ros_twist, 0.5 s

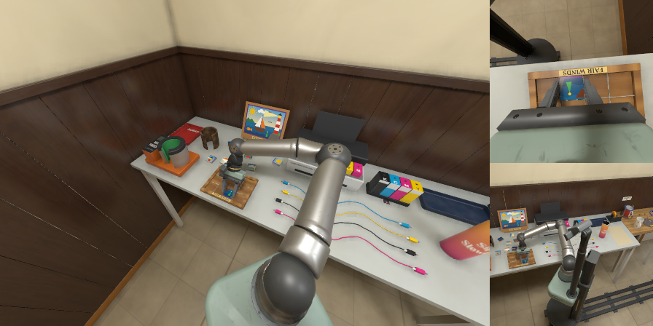R 453 31 34, -31 34 -89, 73 68 0, 47. Base. Head -21 45. Camera 8 121 678, 66 -25 -71, -36 -93 0

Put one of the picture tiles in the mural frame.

twist: {linear: {x: 0.000, y: 0.000, z: -0.002}, angular: {x: 0.00, y: 0.00, z: 0.00}}
gripper: {position: 0.063}
cmd_vel: {linear: {x: 0.000, y: 0.000}, angular: {z: 0.000}}
head: {pan: 0.00, tilt: 0.00}
